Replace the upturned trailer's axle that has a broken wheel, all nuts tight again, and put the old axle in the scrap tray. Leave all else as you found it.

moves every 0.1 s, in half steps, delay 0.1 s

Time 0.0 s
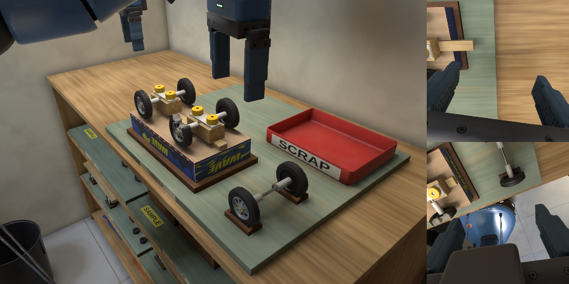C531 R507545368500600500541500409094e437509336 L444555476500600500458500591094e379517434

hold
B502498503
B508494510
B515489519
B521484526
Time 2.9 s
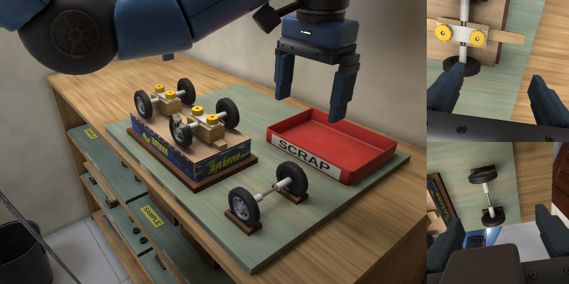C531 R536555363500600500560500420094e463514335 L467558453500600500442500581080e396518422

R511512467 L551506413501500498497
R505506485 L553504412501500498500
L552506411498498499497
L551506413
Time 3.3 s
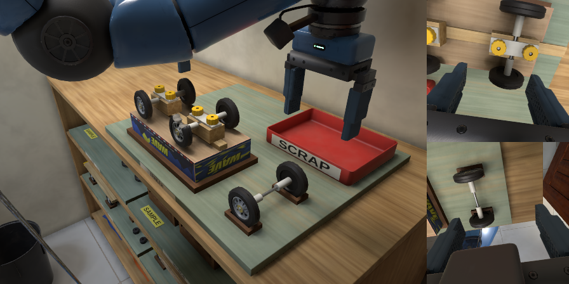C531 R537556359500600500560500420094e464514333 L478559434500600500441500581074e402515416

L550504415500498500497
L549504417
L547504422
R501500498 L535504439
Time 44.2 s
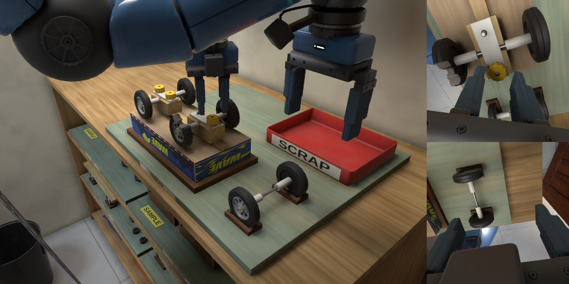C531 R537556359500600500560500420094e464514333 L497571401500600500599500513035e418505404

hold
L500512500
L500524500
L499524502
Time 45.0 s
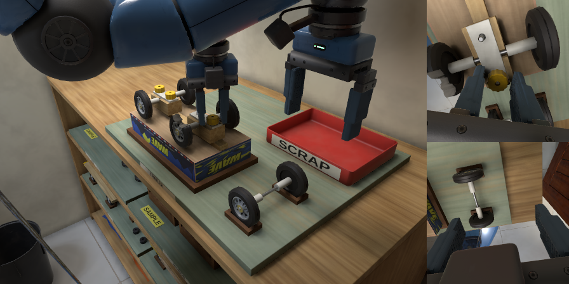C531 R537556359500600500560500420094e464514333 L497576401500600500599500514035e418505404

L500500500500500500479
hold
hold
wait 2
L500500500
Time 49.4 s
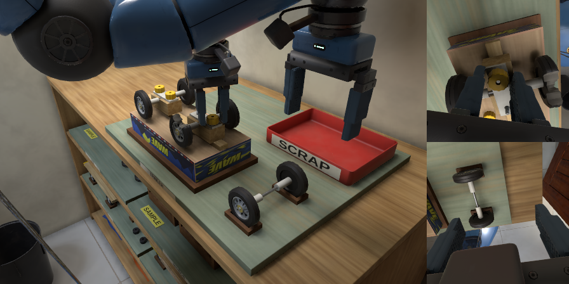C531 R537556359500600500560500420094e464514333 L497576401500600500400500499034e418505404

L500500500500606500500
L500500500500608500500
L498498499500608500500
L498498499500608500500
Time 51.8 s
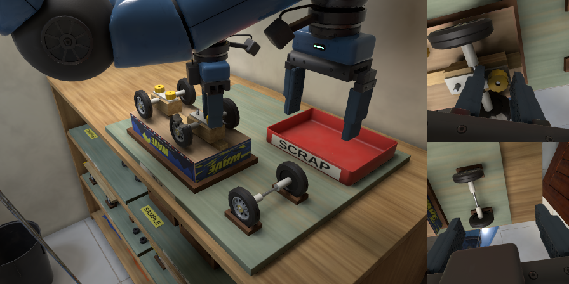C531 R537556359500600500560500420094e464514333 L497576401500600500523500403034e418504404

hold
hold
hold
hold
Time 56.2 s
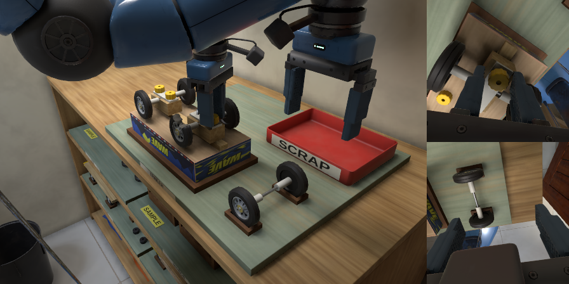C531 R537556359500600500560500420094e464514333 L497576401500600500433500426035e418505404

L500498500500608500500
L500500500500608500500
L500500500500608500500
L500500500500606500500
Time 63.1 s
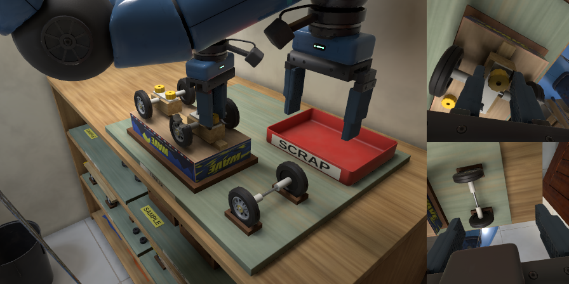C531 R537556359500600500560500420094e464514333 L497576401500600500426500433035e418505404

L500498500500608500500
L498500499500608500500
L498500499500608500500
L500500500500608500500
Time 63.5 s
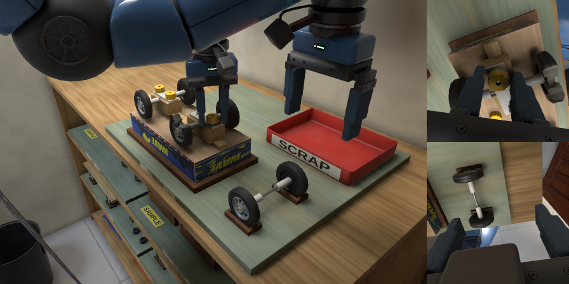C531 R537556359500600500560500420094e464514333 L497576401500600500400500509035e418505404

L500500500500608500500
L500498500500608500500
L500498500500608500500
L499500502500608500500
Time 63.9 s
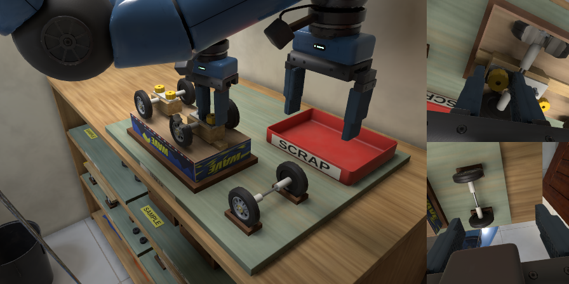C531 R537556359500600500560500420094e464514333 L497576401500600500439500579035e418505404

L499500502500608500500
L498500499500608500500
L498498499500606500500
L500498500500606500500
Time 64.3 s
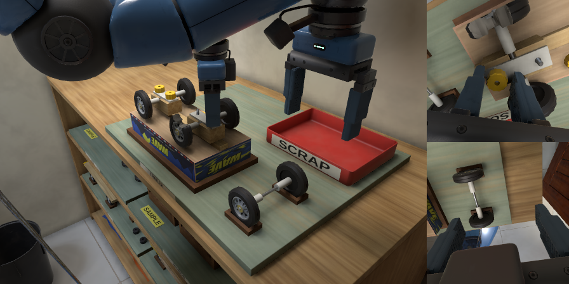C531 R537556359500600500560500420094e464514333 L497576401500600500517500599035e418505404

L500500500500608500500
L500500500500608500500
L500500500501608498500
L500498500501608498500
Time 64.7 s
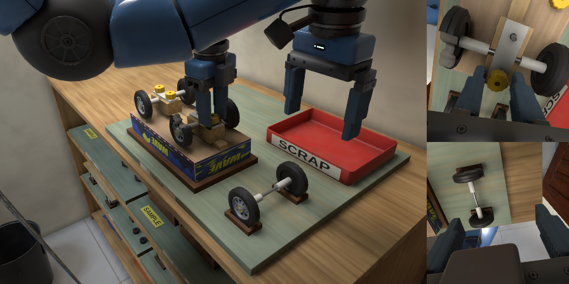C531 R537556359500600500560500420094e464514333 L497576402500600500584500555035e418505404

L498498499502608501500
L498500499502608501500
L500500500500608500500
L500500500500608500500
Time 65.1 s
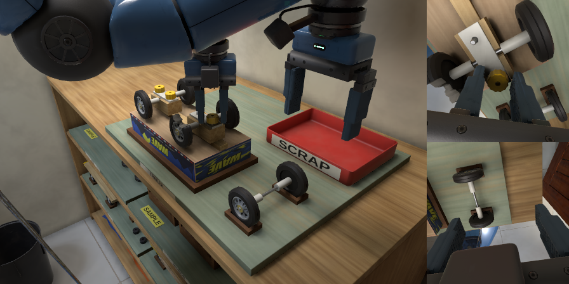C531 R537556359500600500560500420094e464514333 L497576401500600500597500476035e418505404

L500500500500608500500
L500500500500606500500
L500498500500608500500
L500498500500600500500
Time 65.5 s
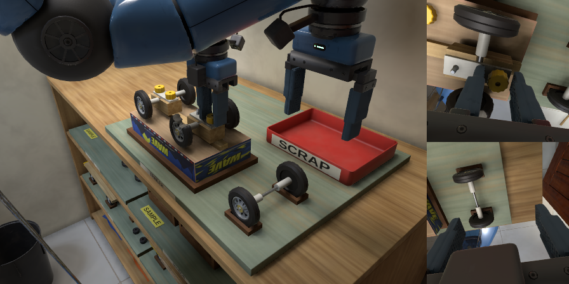C531 R537556359500600500560500420094e464514333 L497576401500600500548500412035e418505404

L500498500500562500500
hold
hold
L498500499500500500486
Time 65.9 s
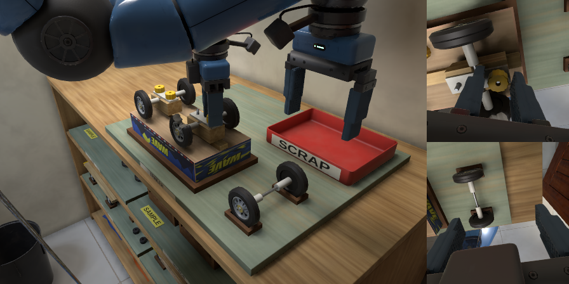C531 R537556359500600500560500420094e464514333 L497576401500600500523500403035e418505404

hold
hold
hold
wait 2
L500500500500454500494
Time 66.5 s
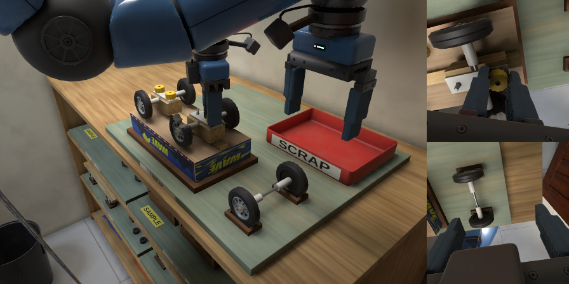C531 R537556359500600500560500420094e464514333 L497576401500600500522500403025e418505404

L500500500500408500500
L500500500500394500500
L500500500500394500500
L500500500500392500500
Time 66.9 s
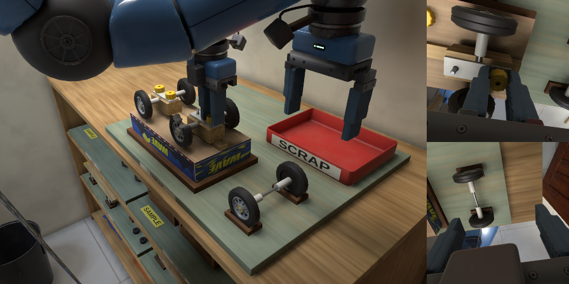C531 R537556359500600500560500420094e464514333 L497576401500600500577500436025e418505404

L500500500500392500500
L500500500500392500500
L500500500500392500500
L500500500500392500500
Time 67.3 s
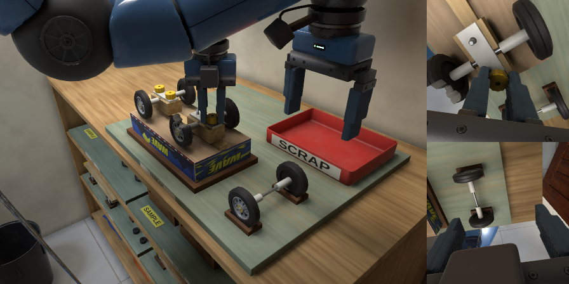C531 R537556359500600500560500420094e464514333 L497576401500600500599500513025e418505404

L500500500500392500500
L500500500500392500500
L500500500500392500500
L500500500500392500500
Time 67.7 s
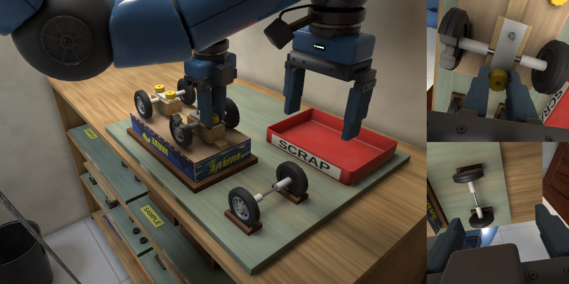C531 R537556359500600500560500420094e464514333 L497576401500600500558500581025e418505404

L500500500500392500500
L500500500500392500500
L500500500500392500500
L500500500500392500500
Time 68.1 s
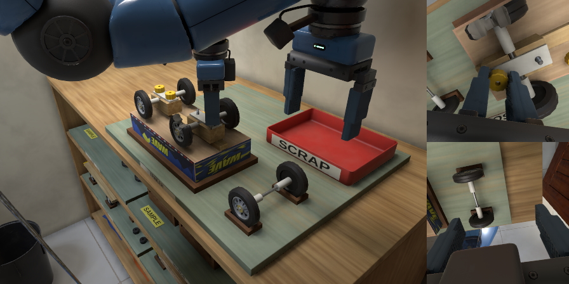C531 R537556359500600500560500420094e464514333 L497576401500600500480500598025e418505404

L500500500500392500500
L500500500500394500500
L500500500500392500500
L500500500500392500500
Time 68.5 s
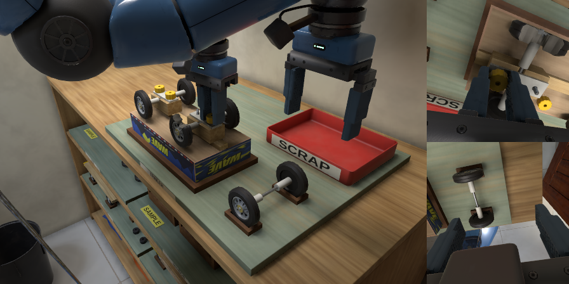C531 R537556359500600500560500420094e464514333 L497576401500600500415500552025e418505404

L500500500500392500500
L500500500500392500500
L500500500500392500500
L500500500500392500500
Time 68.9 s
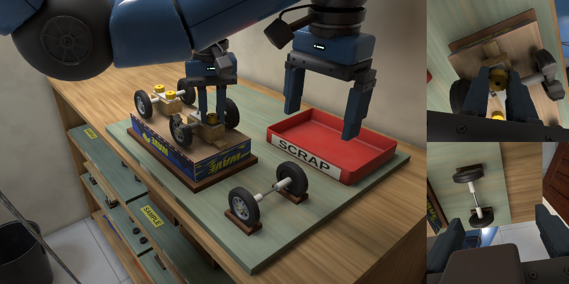C531 R537556359500600500560500420094e464514333 L497576401500600500404500473025e418505404

L500500500500392500500
L500500500500392500500
L500500500500400500510
L500500500500438500500
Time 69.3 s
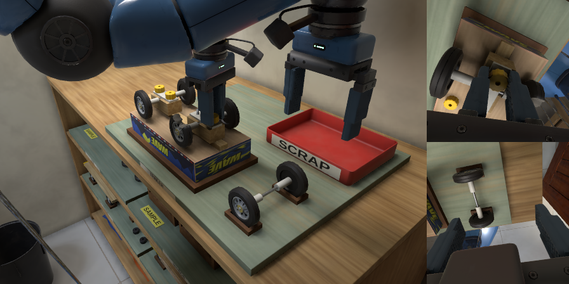C531 R537556359500600500560500420094e464514333 L497576401500600500454500411025e418505404

L500500500500478500500
hold
hold
hold
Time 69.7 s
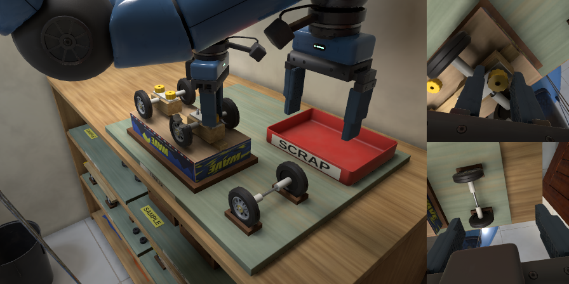C531 R537556359500600500560500420094e464514333 L497576401500600500471500404035e418505404

L500498500500508500500
L500498500500544500500
L499500502500584500500
L499500502500602500500
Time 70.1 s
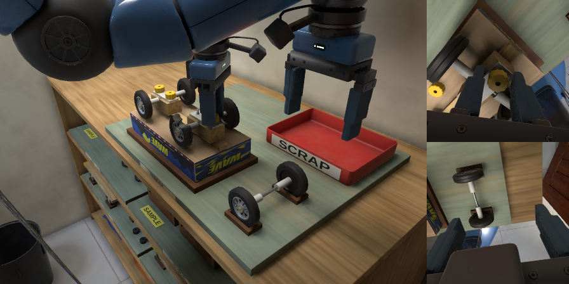C531 R537556359500600500560500420094e464514333 L497575401500600500450500414035e418505404

L500500500500606500500
L498498499500606500500
L498498499500606500500
L500500500500606500500
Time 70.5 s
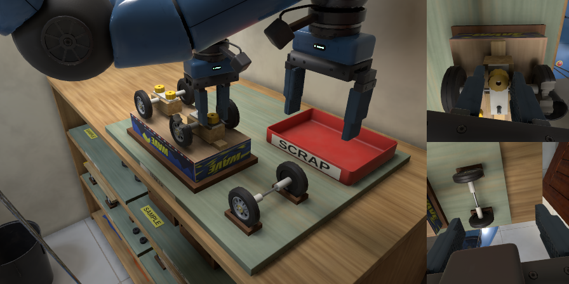C531 R537556359500600500560500420094e464514333 L497575401500600500403500476035e418505404

L500500500500606500500
L500500500500604500500
L500500500500604500500
L500500500500606500500
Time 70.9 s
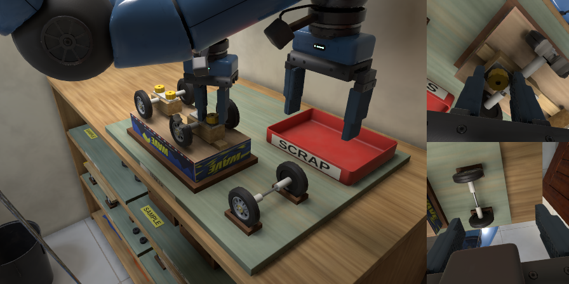C531 R537556359500600500560500420094e464514333 L497576401500600500416500553035e418505404

L498498499500606500500
L498498499500606500500
L500500500500606500500
L500500500500606500500
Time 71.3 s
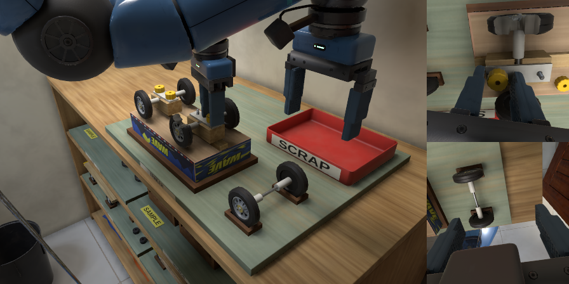C531 R537556359500600500560500420094e464514333 L497575401500600500480500598035e418505404

L500500500502606501500
L500500500502606501500
L500498500500604500500
L500498500500604500500
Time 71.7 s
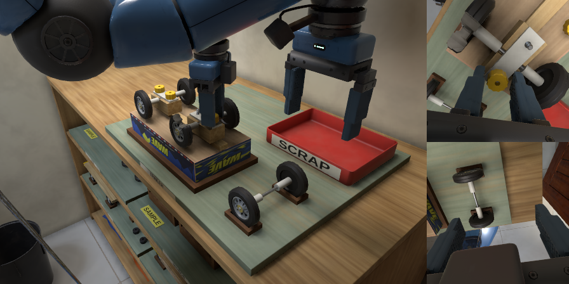C531 R537556359500600500560500420094e464514333 L497576401500600500557500582035e418505404

L498500499500606500500
L498500499500606500500
L500498500500604500500
L500498500500606500500
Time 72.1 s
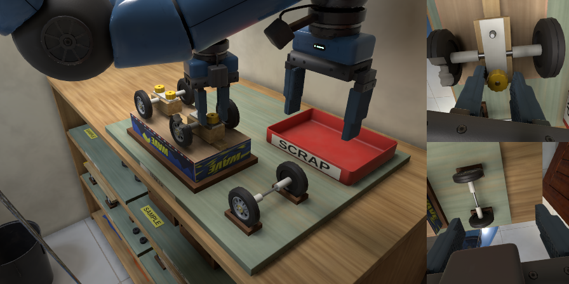C531 R537556359500600500560500420094e464514333 L497576401500600500599500516035e418505404

L500500500500606500500
L500500500500606500500
L500498500500598500500
L500498500500560500500
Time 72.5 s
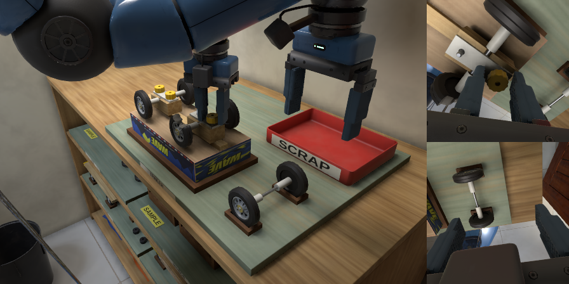C531 R537556359500600500560500420094e464514333 L497576401500600500580500440035e418505404

L500500500500520500500
hold
L500500500500500500486
hold
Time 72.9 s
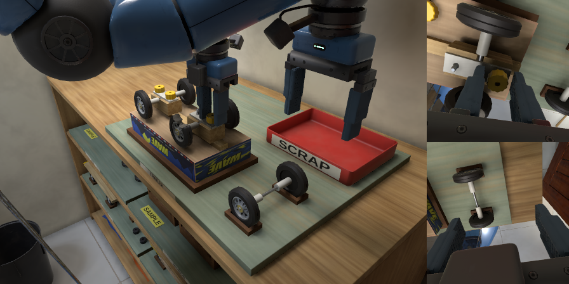C531 R537556359500600500560500420094e464514333 L497576401500600500568500427035e418504404

hold
hold
L498498499
hold
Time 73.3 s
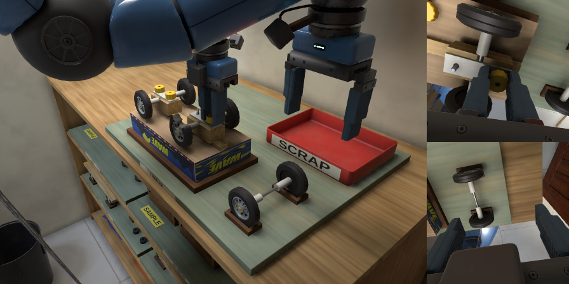C531 R537556359500600500560500420094e464514333 L497576401500600500568500427025e418505404

L500498500500500500494
hold
hold
hold
hold
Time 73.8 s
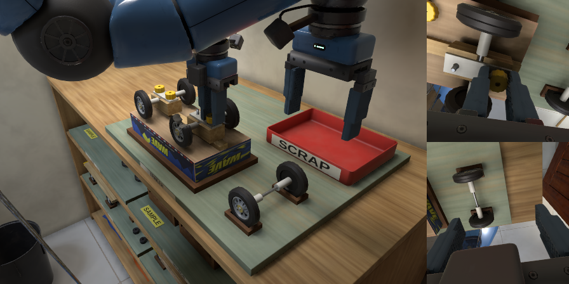C531 R537556359500600500560500420094e464514333 L497576401500600500568500427025e418504404

hold
L500496500
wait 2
L498496499500456500500
L498496499500410500500
L500496500500396500500
L500498500500396500500
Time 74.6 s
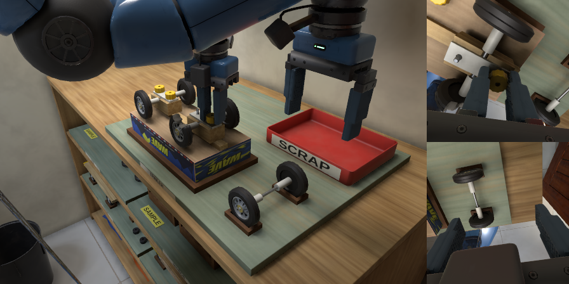C531 R537556359500600500560500420094e464514333 L497576401500600500593500462025e418505404

L500496500501394498500
L500496500501394498500
L500496500500394500500
L500498500500394500500
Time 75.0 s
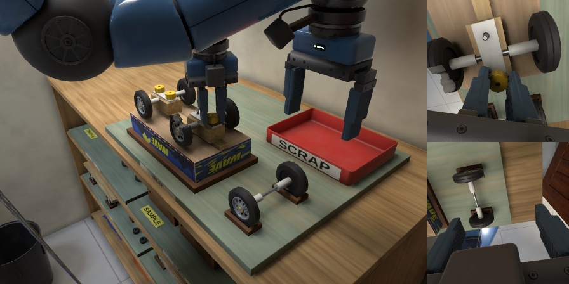C531 R537556359500600500560500420094e464514333 L497575401500600500591500541025e418505404

L500498500500394500500
L500498500500394500500
L502498501500396500500
L502496501500394500500
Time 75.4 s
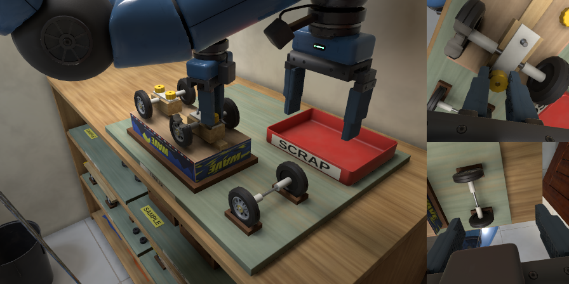C531 R537556359500600500560500420094e464514333 L497575401500600500534500594025e418505404

L502496501501394498500
L502498501501394498500
L500498500501394498500
L500498500500394500500
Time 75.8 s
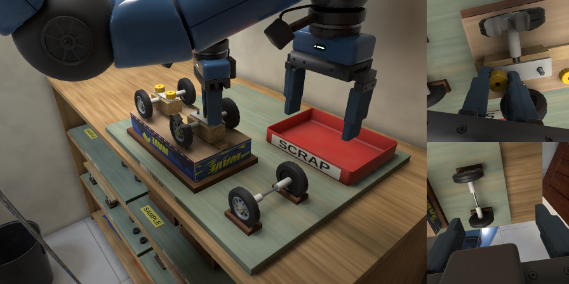C531 R537556359500600500560500420094e464514333 L497575401500600500456500590025e418505404

L501498503500396500500
L501496503500394500500
L499498502500394500500
L499498502500394500500
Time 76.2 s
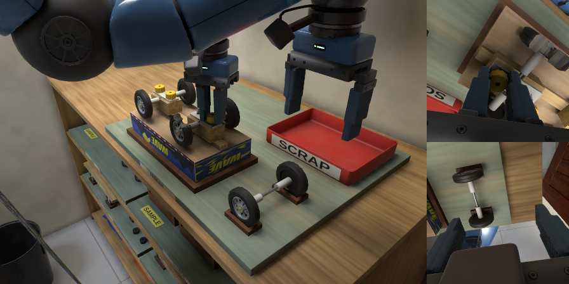C531 R537556358500600500560500420094e464514333 L497575401500600500405500530025e418505404

L499498502501394498500
L499500502500394500500
L499500502500394500500
L499500502502394501500
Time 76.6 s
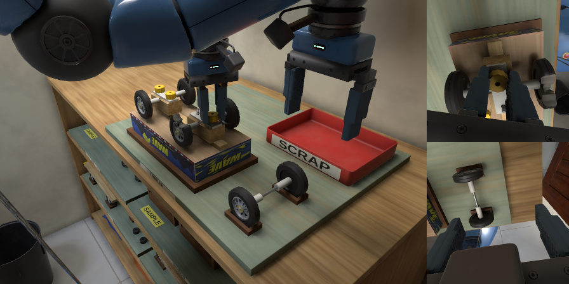C531 R537556359500600500560500420094e464514333 L497575401500600499412500452025e418505404

L499500502502396501500
L499500502500402500500
L499496502500440500500
L497494501500478500500
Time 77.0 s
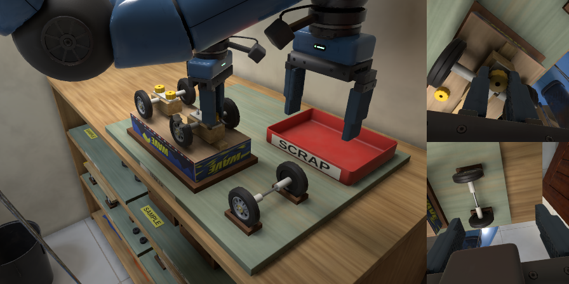C531 R537556359500600500560500420094e464514333 L497575401500600500467500406025e418505404

L497494501
hold
hold
hold
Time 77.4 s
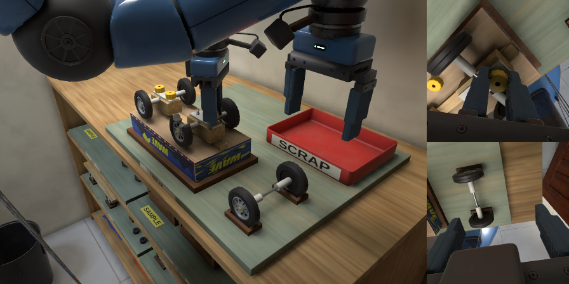C531 R537556359500600500560500420094e464514333 L497574401500600500471500404025e418505404

L497482503
L490468507500502500500
L473472516500506500500
L450484528500512500500
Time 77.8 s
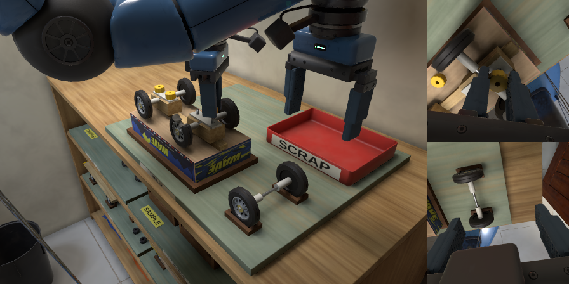C531 R537556359500600500560500420094e464514333 L496570403500600500470500405025e414508405

L428494542500516500500
L415500551499520502500
L415512551499520502500
L425530545502518501500
